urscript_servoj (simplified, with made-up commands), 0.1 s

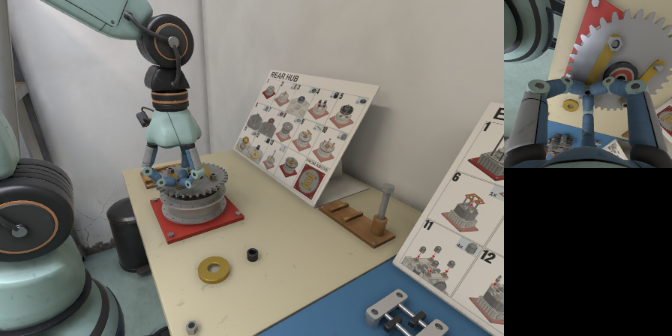R joints 1 -31 139 0 60 7, 195 -1 94, -1 0 -100, 99 -14 -1, 9, tips 0 -13 132, 10 7 132, -11 7 132. Torso joints 126. Base. Camera 66 -462 345, 49 76 -42, 84 -54 1
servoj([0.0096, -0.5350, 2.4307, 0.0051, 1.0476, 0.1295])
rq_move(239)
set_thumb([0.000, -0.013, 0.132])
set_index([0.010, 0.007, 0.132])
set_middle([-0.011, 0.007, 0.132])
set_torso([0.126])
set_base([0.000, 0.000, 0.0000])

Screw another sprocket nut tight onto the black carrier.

servoj([-0.0035, -0.5352, 2.4312, -0.0027, 1.0461, 0.6261])
rq_move(255)
set_thumb([0.000, -0.008, 0.129])
set_index([0.005, 0.003, 0.128])
set_middle([-0.004, 0.002, 0.127])
